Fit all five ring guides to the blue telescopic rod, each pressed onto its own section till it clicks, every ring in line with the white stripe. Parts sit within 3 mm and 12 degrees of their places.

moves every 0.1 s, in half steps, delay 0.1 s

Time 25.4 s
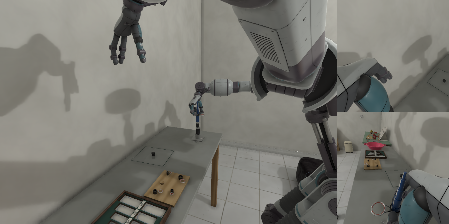C516 R551603577518592466417496444010t524536633i527577635m509555580e667551580 L464494421499600501577501436119t521514652i530370654m506370654e522469299

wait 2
R500494500
R500488500
hold
R501488498
hold
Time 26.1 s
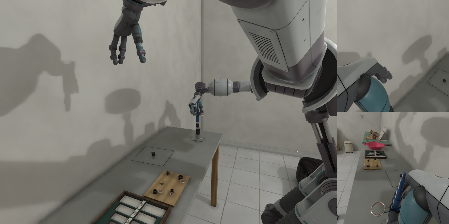C516 R551603577519592466417496444010t524536634i528576636m509556579e667551580 L463494421499600501577501436119t521514652i530370654m506370654e522469299

hold
R501488498
R501486498e501488503
hold
hold
hold
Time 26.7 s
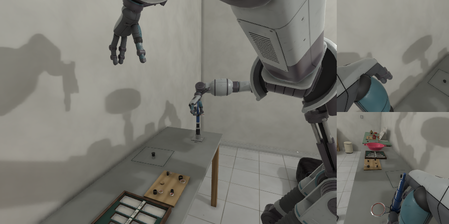C516 R551603577519592465417496444010t524536634i528576636m509556579e667550580 L463494421499600501577501436119t521514652i530370654m506370654e522469299

R500484500
hold
R500484500
R501500498500500500500
hold
hold
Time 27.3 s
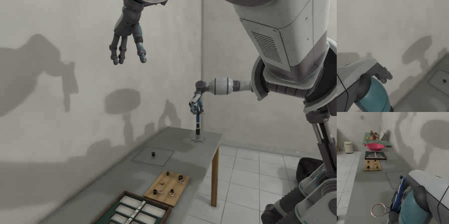C516 R551600577518592466417495444010t523536634i528577636m509556579e667549580 L464494421499600501577501436119t521514652i530370654m506370654e522469298

R500506500t504525487i503476485
R500510500t504521490i503480488m500500499
R500512500t503517492i502483490
R500510500t503514494i502486492
R500506500t502513494i502487493
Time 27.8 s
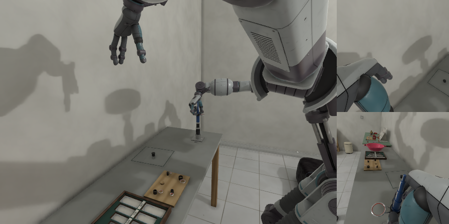C516 R551602577518592465417495444010t523536634i526577636m509556578e667550580 L464494421499600501577501436119t521514652i530370654m506370654e522469298

Rt502512495i501488494
Rt502511496i501489495
R500502500t501510496i502489495
Rt501507497i501492496
Rt500503499i500497499
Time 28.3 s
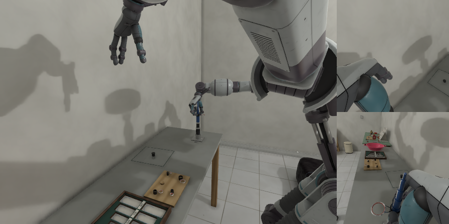C516 R551603577518592465417495444010t524536633i527577636m509556578e667550580 L464494421499600501577501436119t521514652i530370654m506370654e522469299

Rt500499500i499500500
Ri500501500
Rt500499500
Rt500499500i500501500
Rt500497500i500503500 L500500500
Rt500492502i499509500m500499504
Rt500493500i499508499m500499507
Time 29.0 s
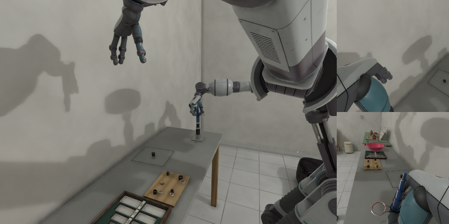C516 R551603577518592465417496444015t524533633i526580636m509556578e667551580 L464494421499600501577501436119t521514652i530370654m506370654e522469298

Rt500497499i499505499m500500507
R500498500500502500500t500502499i500500499m500500508
R499496502500504500500t500503500i500499500m500500507
R499494502500506500500t500503500m500500506
R499496502500506500500m500500504
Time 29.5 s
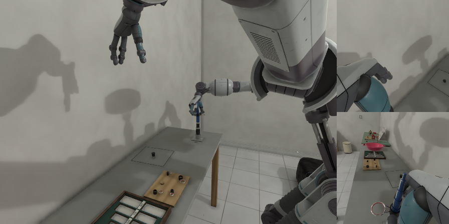C516 R551603577518592465416496446021t524529633i525586635m509554590e667550580 L464494421499600501577501436119t521514652i530370654m506370654e522469298

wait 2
Ri500498500
Rt500504500i501495500
hold
Rt500504500i501495500
Ri500495500
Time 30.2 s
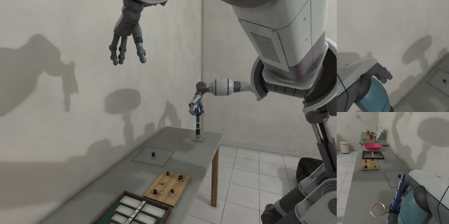C516 R551602577517592465415496448014t524534633i526582635m509554593e668550580 L464494421499600501577501436119t521514652i530370654m506370654e522469298

Rt500497500i500495500
Rt500498500i499500500
Rt500502499i500498499m500500499
Rt501506498i501496498m500500496
Rt501509497i502492497
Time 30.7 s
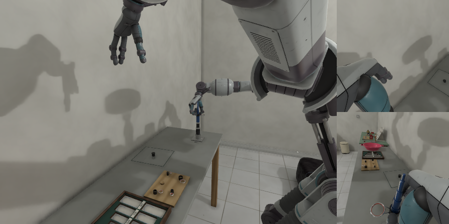C516 R551602577517592465415496448013t524534633i526578635m509554592e668550580 L464494421499600501577501436119t521514652i530370654m506370654e522469298

Rm500500496
Rt500508498i501492497m500500496
Rm500500496
Ri501492497m500500496
Rt501508497m500500496
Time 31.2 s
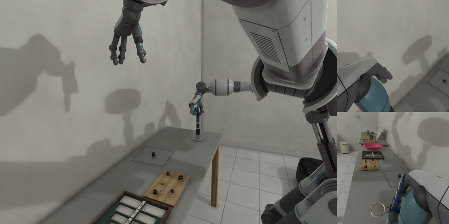C516 R551602577517592465415496448010t524535633i526577635m509555586e668550580 L464494421499600501577501436119t521514652i530370654m506370654e522469298

R500500500500498500500t501510496i502489495m500500496
R500500500500488500500t502518492i503482491m500501497
R498500499500478500500t503525488i504476486m500501498
R496500498500472500500i505476486m500501498
R496500498500472500500t504526487i505475485
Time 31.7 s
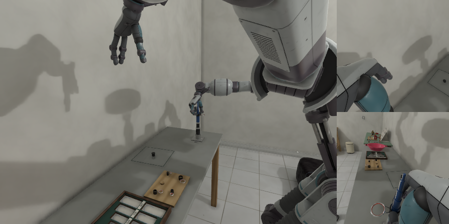C516 R551602577519592466419495441010t524536633i527577635m509555581e665551580 L464494421499600501577501436119t521514652i530370654m506370654e522469298

R499500497500480500500
Rm500500499
hold
R500500500
hold
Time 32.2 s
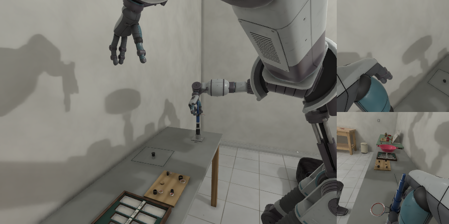C516 R551602577524592469428495430010t524536633i526577635m509556579e659551580 L464494421499600501577501436119t521514652i530370654m506370654e522469298

hold
hold
R500504500
R500508500
R500514500
R500522500
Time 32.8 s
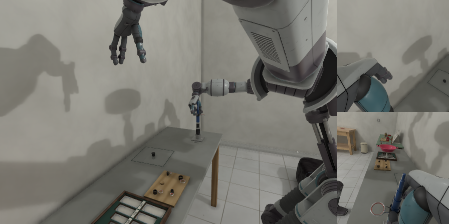C516 R551602577523592469428495430010t525536633i527577635m509556579e659551580 L464494421499600501577501436119t521514652i530370654m506370654e522469298

R500530500
R500538500e500508500
R501544498
R501548498
hold
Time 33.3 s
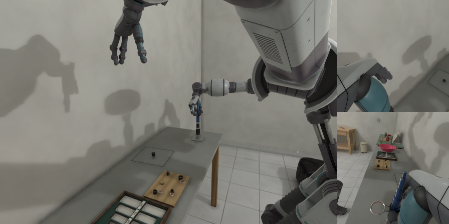C516 R551603577523593470428495430011t526536632i527578634m509556579e659551580 L464494420499600501577501436119t521514652i530370654m506370654e522469299

R501532498
R501514498
R501502498
R501492498
R501490498
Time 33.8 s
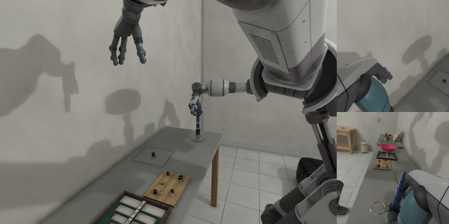C516 R551603577524592470429495430011t526535633i527577635m509556579e659552580 L463494421499600501577501436119t521514652i530370654m506370654e522469299

hold
hold
hold
Rt502521490i504481489
Rt500507497i501493497
Rt500499500i499500500
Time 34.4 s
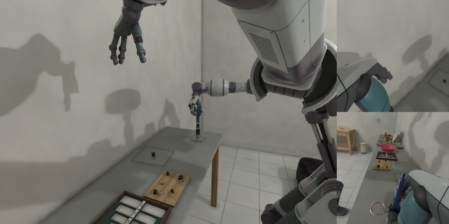C516 R551603577524592469428495431010t525536634i527577636m509556579e659551580 L463494421499600501577501436119t521514652i530370654m506370654e522469298

Ri499501500
Rt501499500
Rt501499499i500501499
Rt501497499i500503499
Rt500493500i499509499m500499504
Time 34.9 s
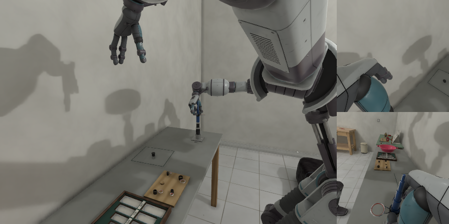C516 R551602577524592469428495431014t525533634i526579636m509556579e659551580 L464494421499600501577501436119t521514652i530370654m506370654e522469299

Rt499492500i499509500m500500507
Rt499497500i499506500m500500507
Rt499501499m500500508
Rm500500507
R500498500m500499506
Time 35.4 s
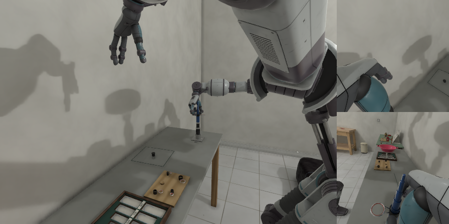C516 R551602577524592469428495431023t524528633i525587635m509555588e659551580 L464494421499600501577501436119t521514652i530370654m506370654e522469299

R498488504t500501500
R496474505
R490452509
R486430512e485468509
R482406516
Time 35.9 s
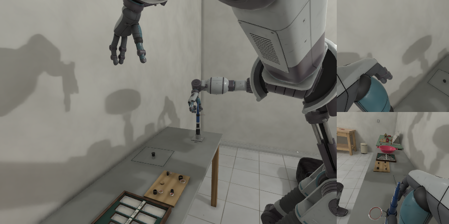C516 R549595578524592469428495430022t524529633i525587635m509554592e658550581 L464494421499600501577501436119t521514652i530370654m506370654e522469299

R481396514
R480402496501502498500t500501500i500499500
R477414471500504500500e487470505
R476446434500506500500e503482503
R477476404500510500500e514496502
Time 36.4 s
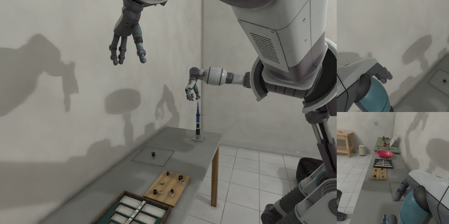C516 R544571576523592469427495432021t524529633i525587635m509554592e654540583 L463494421499600501577501436119t521514652i530370654m506370654e522469299

R479496389500512500500
R477492389501514503500
R478492387501516503500
R479494385501518503500e509502499
R480494388499518502500e504498500
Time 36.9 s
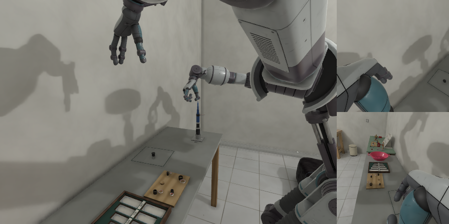C516 R538568548520593469420497441021t524530633i525586635m509554592e656541583 L464494421499600501577501436119t521514652i530370654m506370654e522469299

R480494388501520503500
R478502387501520503500
R480510386501520503500
R482520388501522503500e482512497
R483530389501522503500e477510497
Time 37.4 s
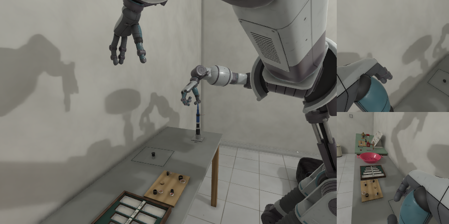C516 R532569516513594468410497457021t524530633i525586635m509554592e653542583 L464494421499600501577501436119t521514652i530370654m506370654e522469299

R486542392501522503500
R488552398501522503500
R491564403501522503500
R494574411501522503500
R495584418501522503500
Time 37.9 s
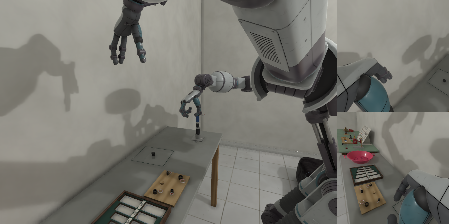C516 R529583490506594467403497475021t524530633i525586635m509554592e645550580 L464494421499600501577501436119t521514652i530370654m506370654e522469299

R498590426503520503500
R500594428503520503500e479574467
R500596433503520503500
R497598434504520502500
R493598434504518502500
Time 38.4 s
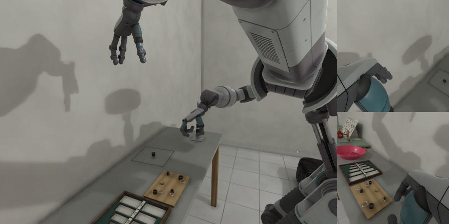C516 R528607473499595469400496493021t524530633i525586635m509554592e639569571 L464494421499600501577501436119t521514652i530370654m506370654e522469299

R485596433502518501500e475590440
R478594434502516501500e470586436
R466592436504514502500e466580432
R458588439504514502500e465576429
R456574449504512502500e466560436
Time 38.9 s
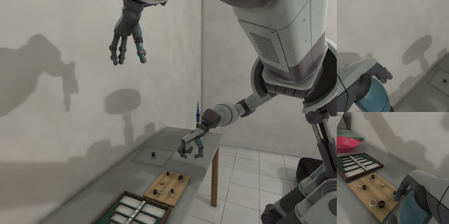C516 R522628458495595470400496505021t524530633i525586635m509554592e633587558 L464494421499600501577501436119t521514652i530370654m506370654e522469299

R462560460502508501500e472546447
R472540473501506503500e480530464
R485524485e490518478
Re498508490
R498504499
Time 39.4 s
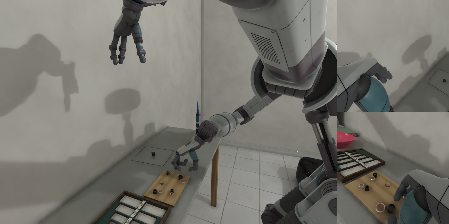C516 R515640450492596472401495511021t524530633i525586635m509554592e626597546 L464494421499600501577501436119t521514652i530370654m506370654e522469299

hold
R500500500
R499500502
R493506501
R485516500
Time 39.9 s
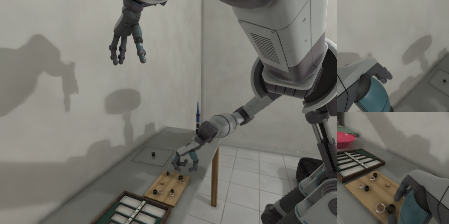C516 R514640450492596472401495511021t524530633i525586635m509554592e626597546 L464494421499600501577501436119t521514652i530370654m506370654e522469299

R476526496
R471534497t500501500i500498500
R477534497i500499500
R487532499t500503499i500497499m500500499
R496524500500500500500t500502500i500498500m500500501
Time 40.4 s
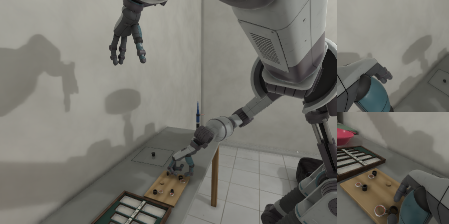C516 R508647449492596472401495511019t524530633i525585635m509554592e624599542 L463494421499600501577501436119t521514652i530370654m506370654e522469299

R500516500t500502499i500498499m499500500
Rt500504499i501495499m500500497
Rt500499500i500500501m500500501
Rt500501500i500498500m500500499
Rt500499501i500500501m500500502
Rt500504501i501496500
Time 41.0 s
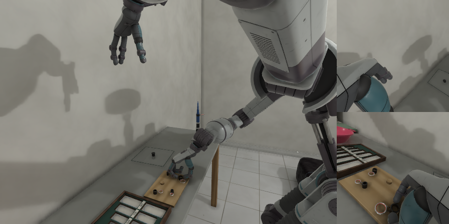C516 R508650449492596472401495511015t524533633i526582635m509554592e624601541 L464494421499600501577501436119t521514652i530370654m506370654e522469299

Rt500504501i501496501
Rt500504500i501495500
Rt500503500i500495500
Rt500498499i500499499
Rt500501498i500497498m500500499
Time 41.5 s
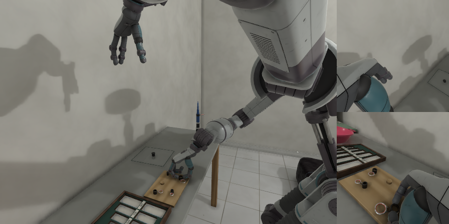C516 R508650449492596472401495511008t524537634i527576636m509554593e624601541 L464494421499600501577501436119t521514652i530370654m506370654e522469299

Rt500505497i501495497m500499496
Rt501508497i501493497
Rm500500496
R500496500t501507498i501492497m500500496
R500488500m500500496
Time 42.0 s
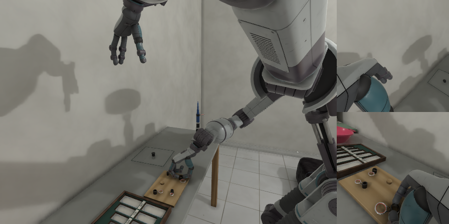C516 R508650449492596472401495511007t524538632i527576635m509554588e624601541 L464494421499600501577501436119t521514652i530370654m506370654e522469299

R500476500t500507498m500500496e492488510
R500466500m500500496e489484511
R500462500e489486511
R500462500t501508497m500500496e490488509
R500472500
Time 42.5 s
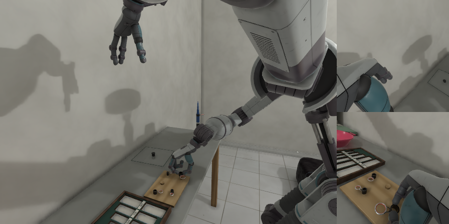C516 R508643449492596472401495511007t524537633i527575635m509554582e622598543 L464494421499600501577501436119t521514652i530370654m506370654e522469298

hold
Rm500502498
hold
hold
R502494510
R506486522500498500500
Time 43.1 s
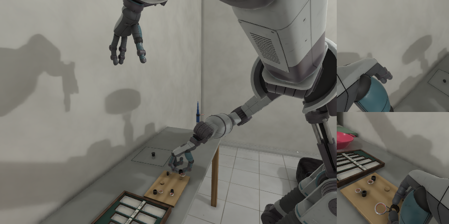C516 R508640449492596472401495511008t524538633i527575635m509556578e622597544 L464494421499600501577501436119t521514652i530370654m506370654e522469299

R509474541500496500500
R516464556500492500500
R519452573500490500500e529440566
R524446584500488500500e536426574
R524440588500484500500
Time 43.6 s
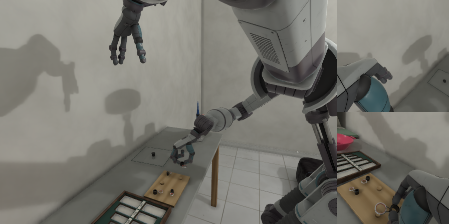C516 R512631463494596472400495505008t524538633i527575635m509556578e628585558 L464494421499600501577501436119t521514652i530370654m506370654e522469298

R525440591501482498500
R525442591501482498500
R525442591500482500500
R523440590500480500500
R523440590501480498500e545412549
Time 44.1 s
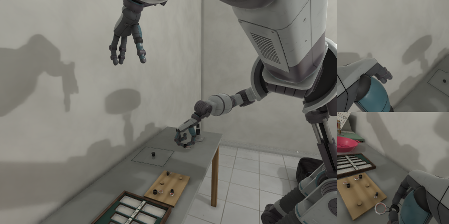C516 R518617483497596472401494491008t524538633i527575635m509556578e639569571 L464494421499600501577501436119t521514652i530370654m506370654e522469298

R523440590501478498500
R525442591501478498500
R525440591500478500500
R525440591500478500500
R522442592501478498500
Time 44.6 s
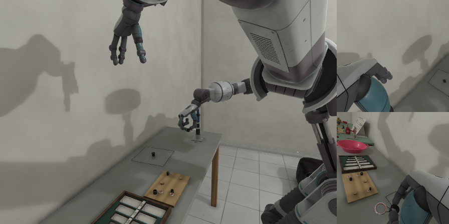C516 R525602506502596473404494473008t524538633i527575635m509556578e651549580 L463494421499600501577501436119t521514652i530370654m506370654e522469298

R523442590501476498500
R523442590501476498500
R525442591501478498500e523468507
R525442591501478498500e517468507
R525442591501480498500
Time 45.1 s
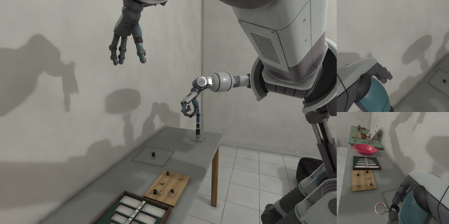C516 R532585532507597475412494452008t524538633i527575635m509556578e661538584 L463494421499600501577501436119t521514652i530370654m506370654e522469298

R525448591501480498500
R525452595501480498500
R526458600501482498500
R528466600501482498500e498480504
R529476603501484498500e497480503
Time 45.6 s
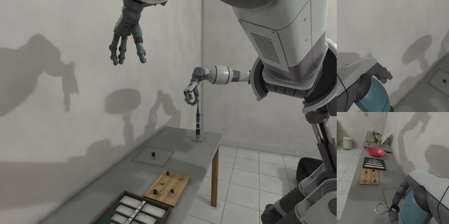C516 R538573554510597477421494439008t524538633i527575635m509556578e663535584 L464494421499600501577501436119t521514652i530370654m506370654e522469298

R529486601502486496500e495486502
R527494591502488496500e491492501
R521502574502490496500
R513502551
R507504529
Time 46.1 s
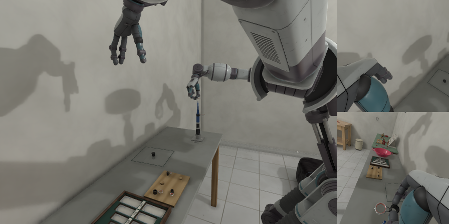C516 R545568577513597478428494431008t524538633i527575635m509556578e662532585 L464494421499600501577501436119t521514652i530370654m506370654e522469298

R504502512
hold
hold
R508504492
R514506486500498500500
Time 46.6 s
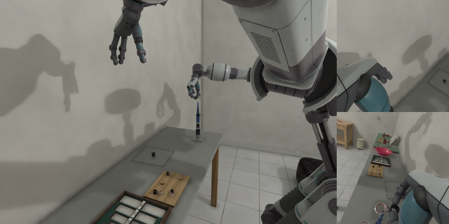C516 R546569581514597479429495430008t524538633i527575635m509556578e661532585 L464494421499600501577501436119t521514652i530370654m506370654e522469298

R520514482
R521524481
R514544486
R506558496e510516498
R500566500e503518497
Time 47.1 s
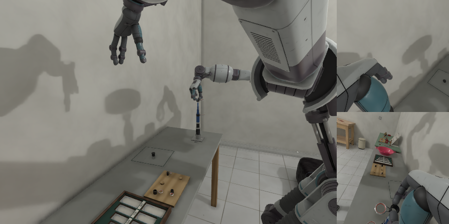C516 R551576577514597480429495430008t524538633i527575635m509556578e667535584 L464494421499600501577501436119t521514652i530370654m506370654e522469298

R500562500e502518496
R498548499
R501534498
R500522500
R500520500
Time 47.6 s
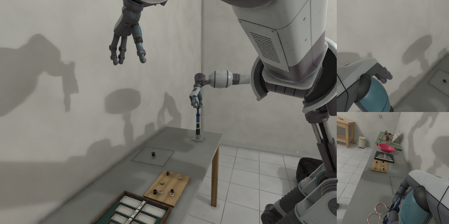C516 R551588577514597479429495430008t524538633i527575635m509556578e667538583 L464494421499600501577501436119t521514652i530370654m506370654e522469298

R500524500
R500528500
R500524500
R500518500
hold
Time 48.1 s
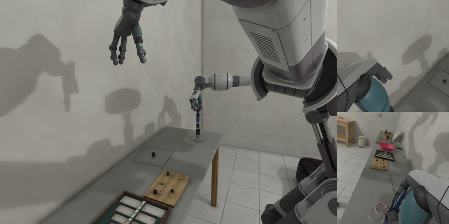C516 R551594577514597479429495430008t524538633i527575635m509556578e666541583 L464494421499600501577501436119t521514652i530370654m506370654e522469298

R501504498
hold
hold
Rt502510497i502490495m500500501
Rt503518493i504483491m500500502
Rt503525488i505477486
